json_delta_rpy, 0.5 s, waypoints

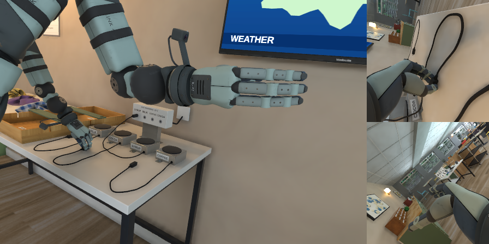R 391 -474 1200, 77 -63 13, -63 -77 0, 81, tips 13 -10 103, 18 89 104, 3 90 105, -11 90 102. L 423 252 835, 37 8 -93, -26 97 -2, 13, tips 13 -26 105, 20 -52 106, 5 -51 106, -8 -34 55. Base. Camera 91 -586 1192, 72 65 -23, 69 -72 13

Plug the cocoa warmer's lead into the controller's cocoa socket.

{"right": {"position": {"x": 0.1, "y": 0.3, "z": 0.2}, "rotation": {"roll": 0.0, "pitch": -0.1, "yaw": 0.0}}, "left": {"position": {"x": -0.2, "y": 1.6, "z": -1.1}, "rotation": {"roll": 0.3, "pitch": 0.2, "yaw": 0.1}, "grip": 0.00, "thumb": {"thumb_x": 2.8, "thumb_y": -25.1, "thumb_z": -10.7}, "index": {"index_x": -1.9, "index_y": 13.0, "index_z": -5.3}, "middle": {"middle_x": -0.9, "middle_y": 12.7, "middle_z": -6.4}, "ring": {"ring_x": 0.0, "ring_y": 0.0, "ring_z": -2.0}}, "base": {"forward": 0.0, "left": 0.1, "turn_left": 0.0}}
